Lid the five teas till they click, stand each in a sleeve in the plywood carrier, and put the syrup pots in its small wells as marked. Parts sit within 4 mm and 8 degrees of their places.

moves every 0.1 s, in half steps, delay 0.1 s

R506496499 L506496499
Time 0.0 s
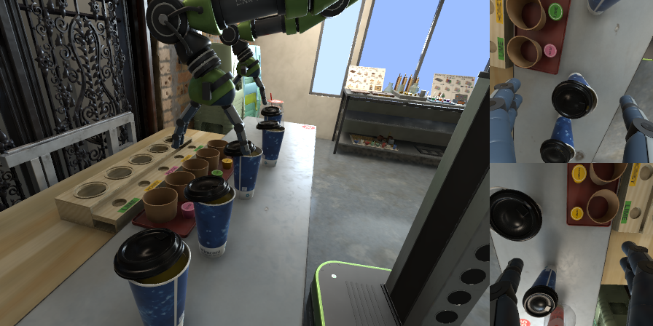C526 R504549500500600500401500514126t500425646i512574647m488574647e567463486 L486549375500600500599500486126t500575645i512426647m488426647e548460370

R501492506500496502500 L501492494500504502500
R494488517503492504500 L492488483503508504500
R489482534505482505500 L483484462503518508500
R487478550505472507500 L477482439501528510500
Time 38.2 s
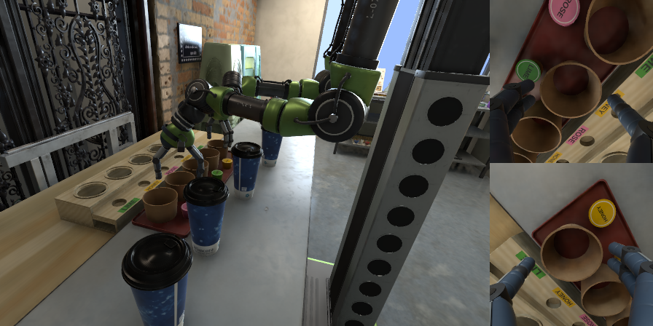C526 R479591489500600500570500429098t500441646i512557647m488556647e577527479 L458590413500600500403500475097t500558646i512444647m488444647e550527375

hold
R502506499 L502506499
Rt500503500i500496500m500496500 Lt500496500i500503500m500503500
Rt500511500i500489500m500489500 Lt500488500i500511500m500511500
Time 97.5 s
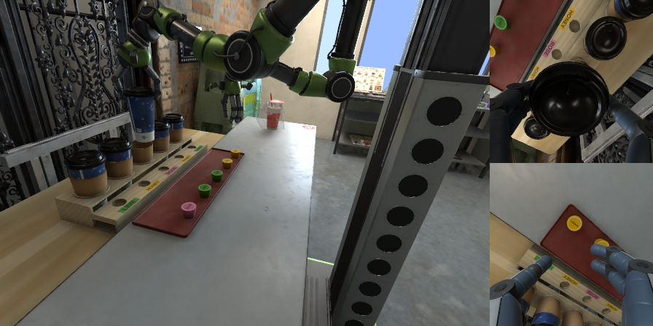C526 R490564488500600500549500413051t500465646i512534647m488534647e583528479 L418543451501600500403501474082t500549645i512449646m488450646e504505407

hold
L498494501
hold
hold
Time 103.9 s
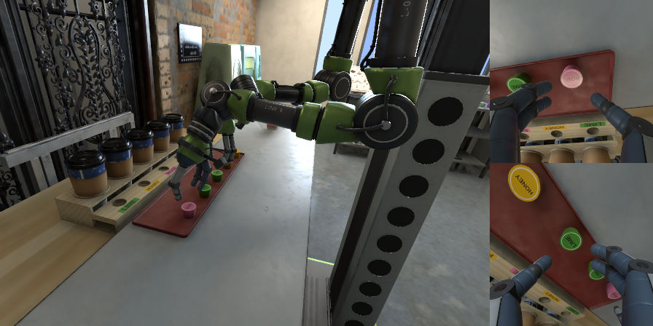C526 R483586439488598487570500429051t500465646i512534647m488534647e577527476 L470586388485598509450500414051t500535645i512467646m488466646e568527367

R502552501 L500550500
R502560501 L500560500
R502560501 L500560500
R502552501 L502552499
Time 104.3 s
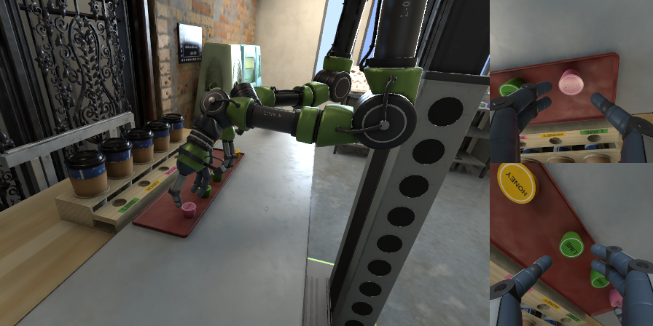C526 R483593439487598488570500429051t500465646i512534647m488534647e577527476 L470593388485598509450500414051t500535645i512467646m488466646e567527367

R502534501 L502532501
L502516501
hold
R502500499t500505500i500496500m500496500 Lt500496500i500504500m500504500
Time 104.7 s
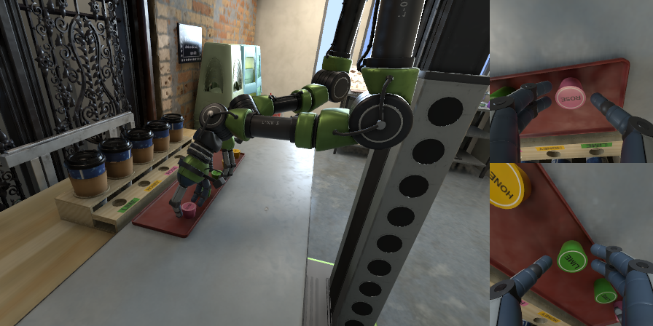C526 R483600439487598488570500429051t500465646i512534647m488534647e576527475 L470600388485598509450500414051t500535645i512467646m488466646e566527367

Rt500512500i500488500m500488500 Lt500488500i500512500m500512500
Rt500512500i500488500m500488500 Lt500488500m500512500
Lt500489500i500511500m500512500
Rt500504499i500498499m500498499 Lt500498499i500501499m500501499
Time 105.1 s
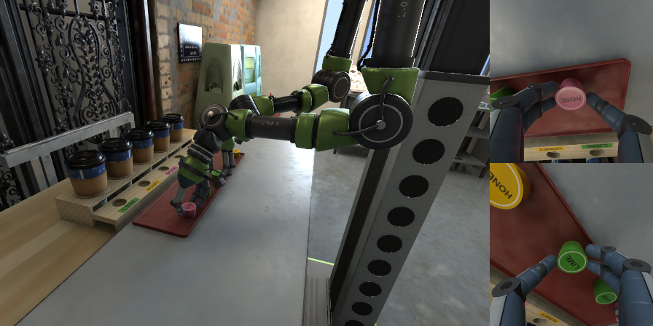C526 R483600439487598488570500429033t500475646i512525647m488525647e576527475 L470600388485598509450500414033t500526646i512475647m488475647e566527368

Rt500508497i500495498m500495498 Lt500494497i500504498m500503498
Rt500511495i500492497m500493497 Lt500490496i500507497m500506497
Rm500492498 Li500507498m500507498
Rt500510497i500490498m500490498 Li500508498m500508498
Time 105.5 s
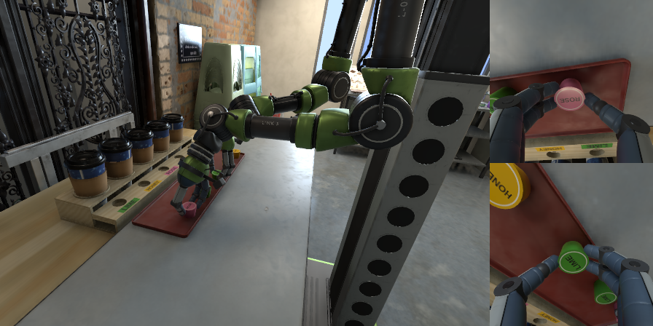C526 R483600439487598488570500429031t500477645i512525646m488525646e576527475 L470600388485598509450500414031t500524645i512476646m488475646e566527368

hold
hold
hold
R502486499 L502486499
R501468502 L501472502
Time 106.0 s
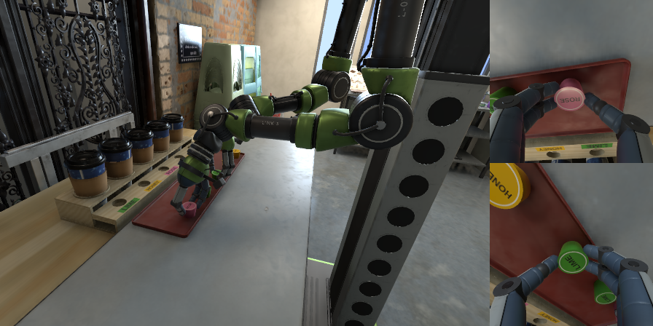C526 R483600439487598488570500429030t500476645i512524647m488524647e576527475 L470600388485598509450500414031t500524645i512476646m488476646e566527368

R500444515500504500500 L495446514
R496430534500510500500 L488430532
R489440567500524500500 L473438563
R484460595500536500500 L459460589
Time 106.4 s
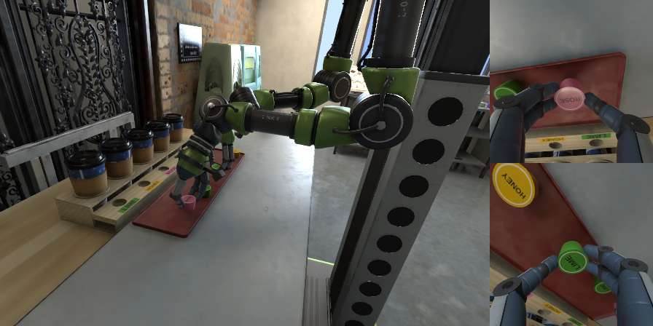C526 R483593440487598488569500428030t500476645i512524647m488524647e578527476 L469593390485598509450500414031t500524645i512476646m488476646e566527367

R476482616500544500500 L450482608
R475492626500546500500 L444492618
R474496631502548499500 L445496620
R477496632502548499500 L445498622
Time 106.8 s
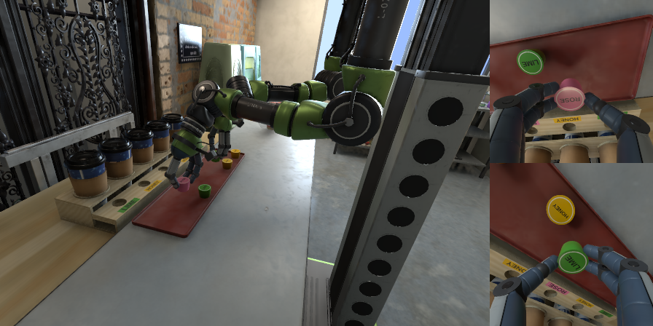C526 R480588457485598490552500415030t500476645i512524647m488524647e578528477 L462589405485598509450500414031t500524645i512476646m488476646e554528372

R477496632502548499500 L447498621
R477498632502548501500 L445498622
R477498632502550501500 L445498620
R474498631502550501500 L444500618
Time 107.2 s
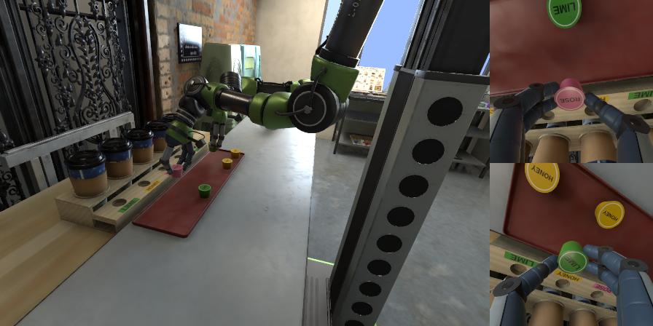C526 R475588478483598495528499404030t500476645i512524647m488524647e575527478 L453589424485598508450500414031t500524645i512476646m488476646e539526383

R476498628500548500500 L439506607
R477498620500544500500 L434510589
R482498596502534499500 L440514561
R487496570502526499500 L451512535
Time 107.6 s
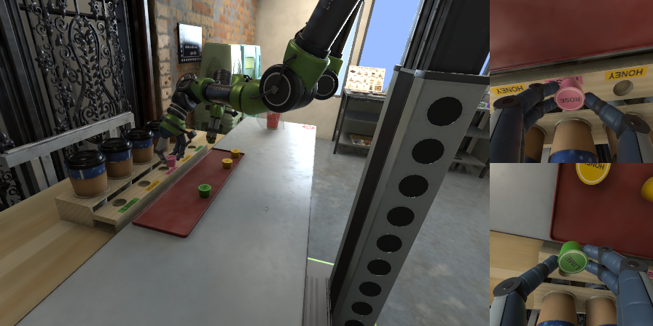C526 R471588499482598499502499400030t500476645i512524647m488524647e568526479 L443590442485599508450500414031t500524645i512476646m488476646e525519397

R494496539 L471508516
hold
hold
R502498499
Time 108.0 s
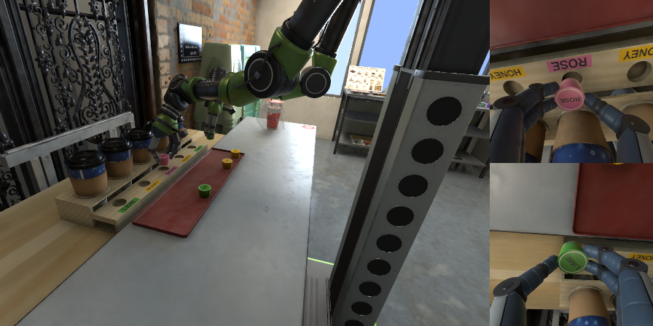C526 R469588508483598501491500400030t500476645i512524647m488524647e563526481 L436592447485599509450500414031t500524645i512476646m488476646e518514403

hold
hold
hold
L501508496
L501518496501500498500
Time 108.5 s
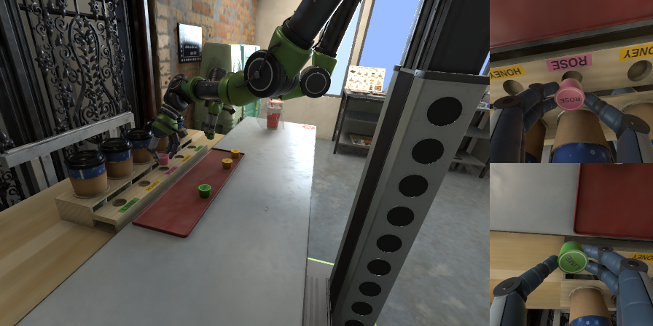C526 R469588508483598502491500400030t500476645i512524647m488524647e563526481 L436592447485598509450500414031t500524645i512476646m488476646e517514403

L501528496
L501532496
L501532498
L501528498t500493499i500506499m500506499
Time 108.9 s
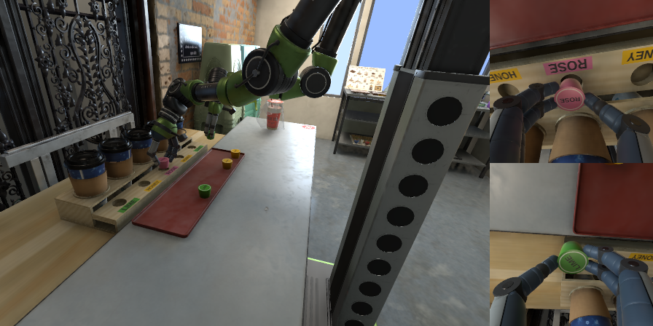C526 R469588508483598502491500400030t500476645i512524647m488524647e563526481 L436595446486599509450501414031t500524645i512476646m488476646e516513404

L502518499t500498500i500502500m500502500
Lt500501500i500499500m500499500
Lt500502500i500498500m500498500
Lt500503500i500497500m500497500
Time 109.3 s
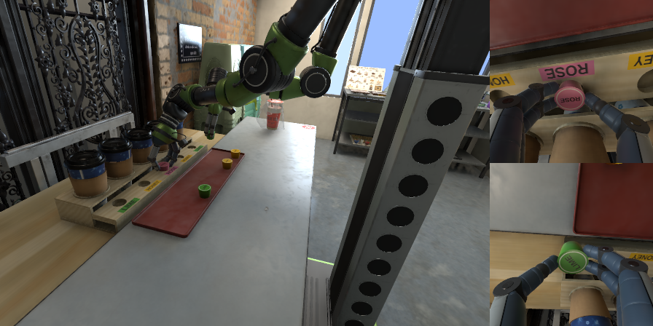C526 R469588508483598502491500400030t500476645i512524647m488524647e563526481 L436600446486599509450501414033t500525645i512475646m488475646e515512405

Lt500504500i500496500m500496500
Lt500506500i500495500m500495500
Li500495500
Lt500503500
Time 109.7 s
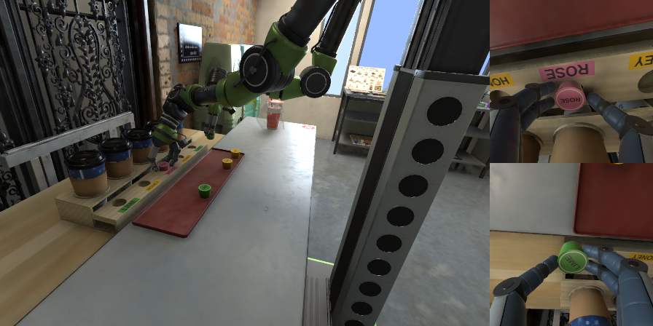C526 R469588508483598502491500400030t500476645i512524647m488524647e563526481 L436600446486599509450501414043t500531645i512471646m488470646e515512405

hold
Lt500501500m500499500
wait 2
R503498503 L503484497
R504498507 L510466497
R507498519 L532446502501502502500
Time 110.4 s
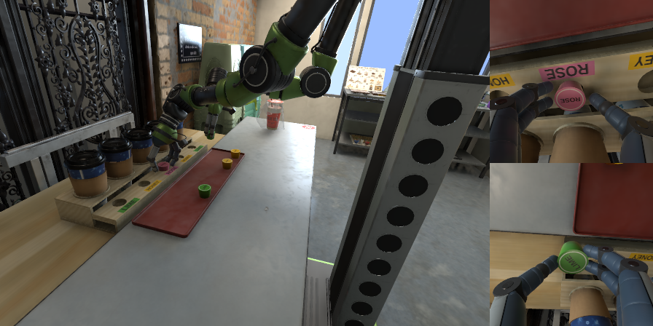C526 R469588508483598502491500400030t500476645i512524647m488524647e563526481 L436599446486599509450501414047t500533645i512468646m488468646e515512405

R511498528 L560436509t500502500i500498500m500498500
R515498542 L594446521500504500500
R518498551 L620462531498506501500
R520498561 L634480539498506501500
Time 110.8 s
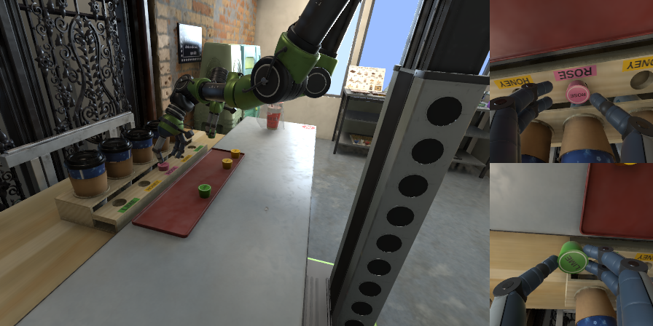C526 R470588512483598502491500400030t500476645i512524647m488524647e564526481 L443591448485598510449501414050t500534645i512467646m488467646e523518400

R520498567 L641488542500506500500
R522498569 L641490542500506500500
R519498565t500510498i500490497m500491497 L643490541500508500500
R519498555 L639490540500508500500
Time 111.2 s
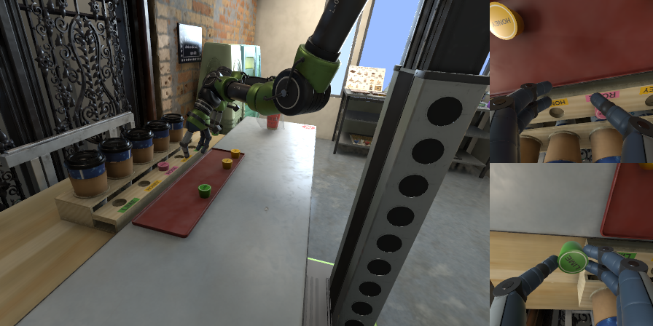C526 R473588522483598501491500400030t500476645i512524647m488524647e565526483 L465588454485598510446500416051t500534645i512466646m488466646e536523396

R514498546 L632492538
R511498532 L607494530499504498500
R507498521 L578496521499504498500
R505498511 L546498511
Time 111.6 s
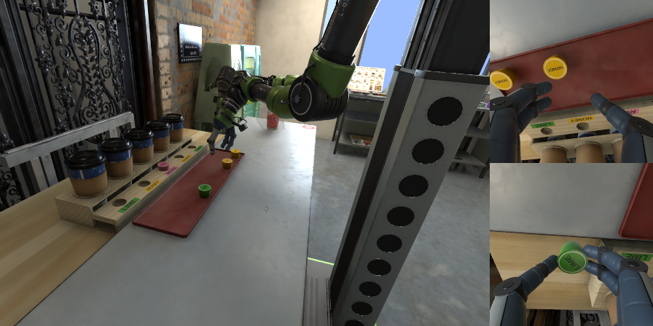C526 R475588531483598501491500400030t500476645i512523646m488523646e565526485 L485587460485598510443499418051t500534645i512466646m488466646e544525393

hold
L509498502
hold
R501498498
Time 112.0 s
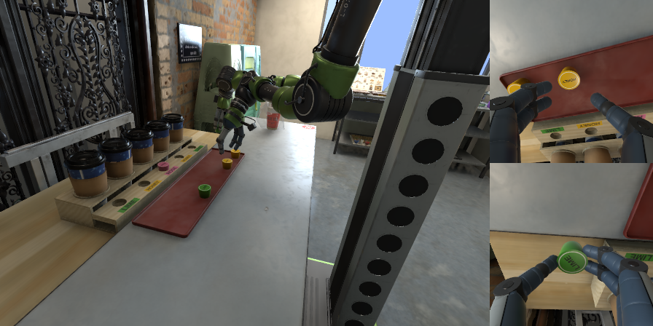C526 R476588532483598502491500400030t500476645i512523646m488523646e565526485 L491586462486598510442500419051t500534645i512466646m488466646e545525393

hold
hold
hold
R501498496
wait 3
L500514500
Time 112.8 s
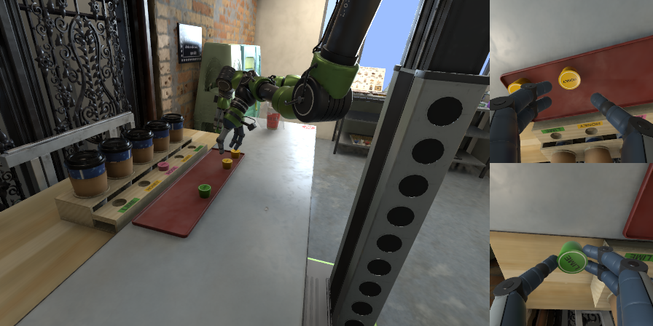C526 R476588532483598502491500400030t500476645i512523646m488523646e565526485 L491586462486599510442500419051t500534645i512466646m488466646e545525393

L499532502
L499550504502500499500
L499560504
L501560502
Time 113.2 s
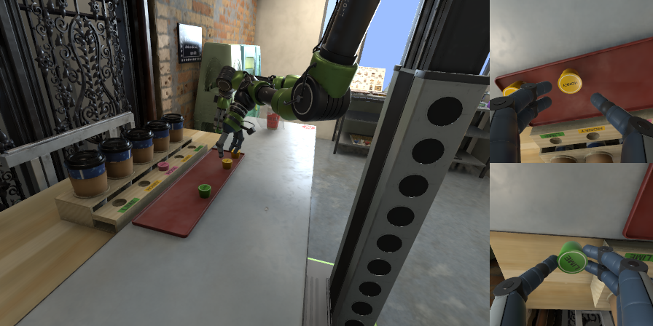C526 R476588532483598502491500400030t500476645i512523646m488523646e565526485 L491592463486599510442500419051t500534645i512466646m488466646e544525394

L500552500
L501534498
hold
hold
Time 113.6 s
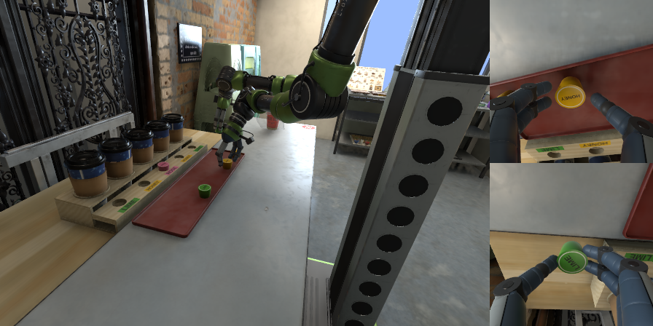C526 R476588532483598502491500400030t500476645i512523646m488523646e565526485 L490600463486599510442500419051t500535645i512466646m488466646e544524395

Lt500496500i500504500m500504500
Lt500489500i500512500m500512500
Lt500488500
L500498500t500489500i500511500m500511500
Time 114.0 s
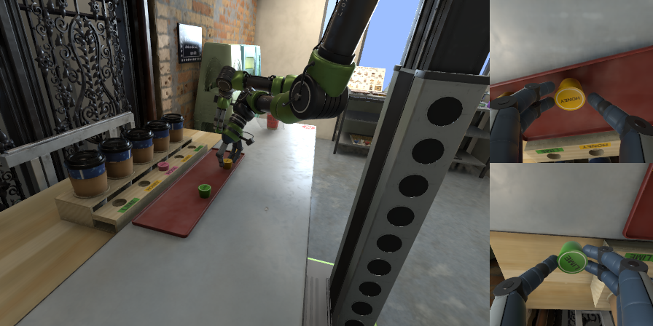C526 R476588532483598502491500400030t500476645i512523646m488523646e565526485 L491600463486598510442501419037t500528645i512473646m488473646e544524395

Lt500498499i500501499m500501499
Lt500495497i500504498m500504498
Lt500490496i500506497m500507497
Lt500491497m500507498
Lt500491498i500507499m500507499
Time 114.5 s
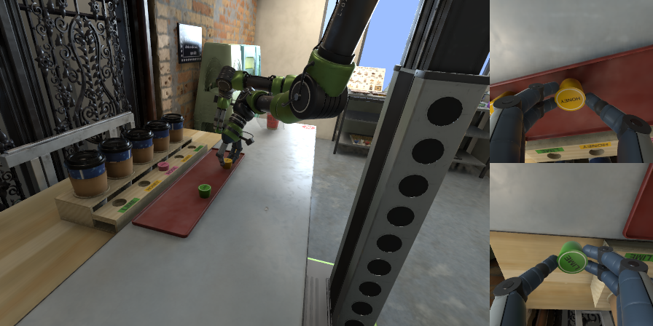C526 R476588532483598502491500400030t500476645i512523646m488523646e565526485 L490600463486598510442501419031t500525644i512476646m488476646e544524396

hold
Lm500508498
Li500508498
hold
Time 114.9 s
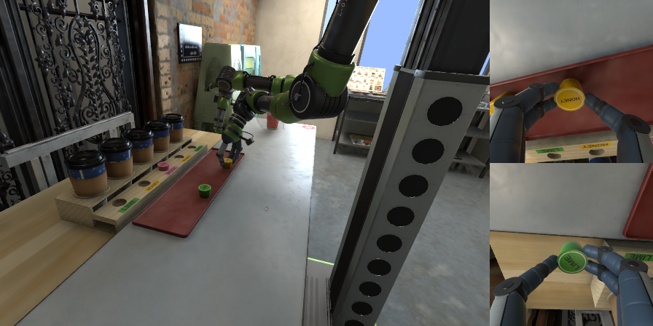C526 R476588532483598502491500400030t500476645i512523646m488523646e565526485 L490600463486598510442501419031t500524644i512476646m488476646e544524396

hold
R498498494 L501484498
R495498489 L499468496
R490498476 L485442483501498502500
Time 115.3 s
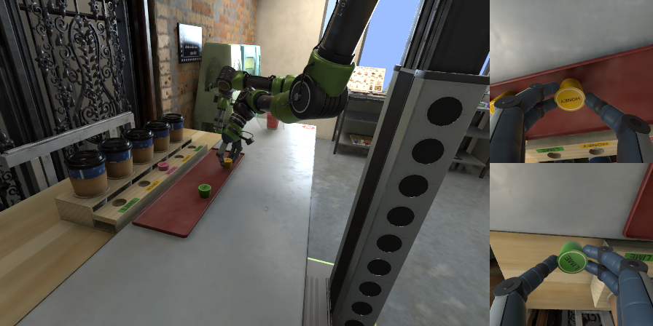C526 R476588532483598502491500400030t500476645i512523646m488523646e565526485 L490599463486598511442501419031t500524645i512476646m488476646e544524396

R482498463 L464430466500496500500
R474500449 L435442442500494500500
R467500438 L412464426500492500500
R463500429 L397486413500490500500
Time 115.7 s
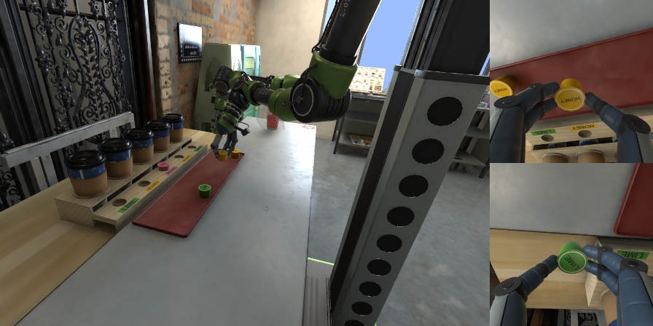C526 R473588526483598502491500400030t500476645i512523646m488523646e564526484 L484590458486598510444501417031t500524645i512476646m488476646e544525392

R462498425 L391496409500490500500
R461500423 L390500405499490502500
R461500423 L390500405499490502500
R459500422 L388500405499488502500
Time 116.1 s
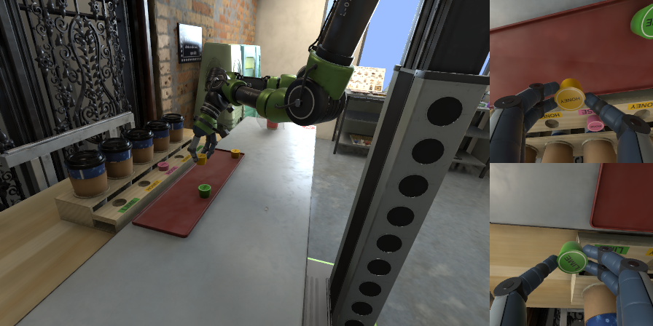C526 R466589514483598502491500400030t500476645i512523646m488523646e560525483 L467589444486598510448501415031t500524645i512476646m488476646e541525389

R459500424 L389500407501488502500
R455504431 L389500407501488502500
R450508443 L389500409501490502500
R449512462 L388506420498492501500
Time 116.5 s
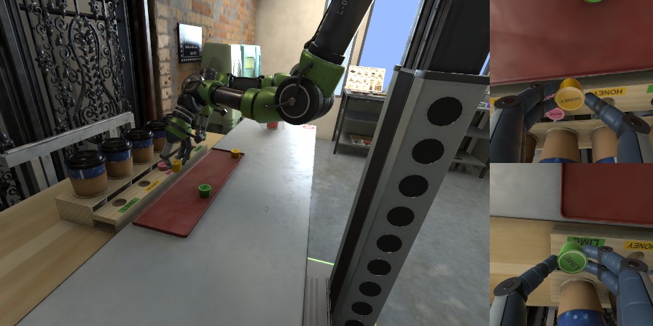C526 R459589503483598502491500400030t500476645i512523646m488523646e554523480 L449589429485598509453501411031t500524645i512476646m488476646e535524388

R453514479 L389510438498492501500
R464510495 L408514464
R476508502 L432514485
R488504503 L462510497
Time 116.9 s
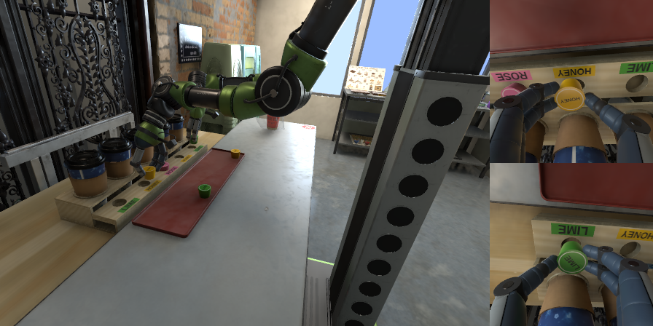C526 R452592499483598502491500400030t500476645i512523646m488523646e546520479 L432591420485599508457501410031t500524645i512476646m488476646e524521389

hold
R500498500i500491497m500493498 L498500501501500502500
hold
L502498499
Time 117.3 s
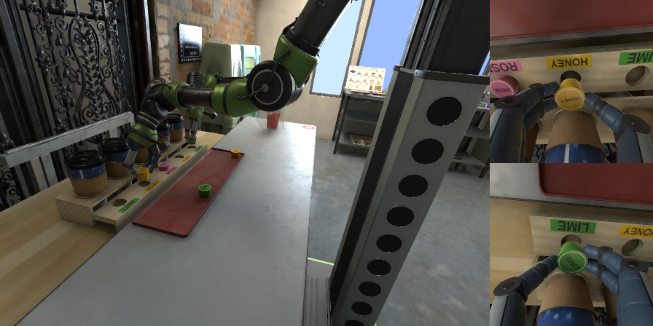C526 R451592500483598502491500400030t500476645i512523646m488523646e544519479 L428592420485599508457500410031t500524645i512476646m488476646e519519391

hold
hold
hold
R502498501 L502498501
hold
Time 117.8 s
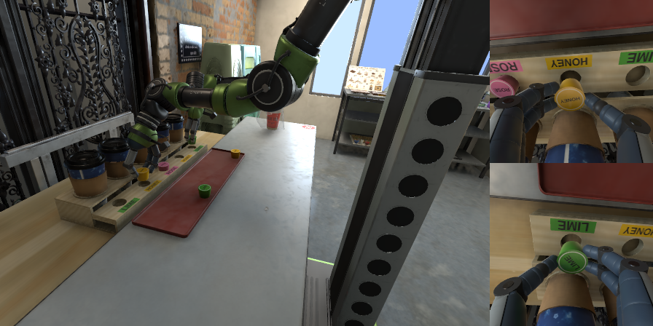C526 R451592500483598502491500400030t500476645i512523646m488523646e544519480 L428592420484598508457500410031t500524645i512476646m488476646e519519391

L502498501
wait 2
R502508499 L502508499
R502518499 L503516497501500498500
R502526499 L503526497
R500530500 L504530499
